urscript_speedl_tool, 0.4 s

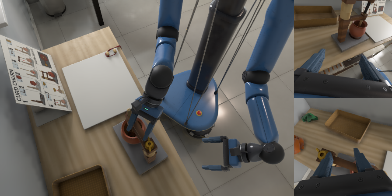R -44 742 225, -37 71 -60, -86 0 52, 58. L 217 842 165, -82 57 10, 12 1 99, 94. Base. Camera 1054, -1 90 44, 100 2 0

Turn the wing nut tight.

speedl(in_tool([-0.015, -0.092, -0.013, 0.00, 0.00, 0.00]), a=5) # right
rq_move(98) # right
speedl(in_tool([0.000, 0.000, 0.000, 0.00, 0.00, 0.00]), a=5) # left
rq_move(0) # left
set_base([0.000, -0.001, -0.002])
